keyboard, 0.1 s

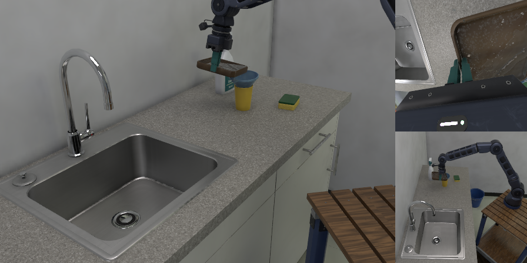R 53 438 1420, -18 98 -5, 46 13 88, 5. Camera 1546, -1 44 90, 100 2 0

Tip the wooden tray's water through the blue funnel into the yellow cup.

> x5
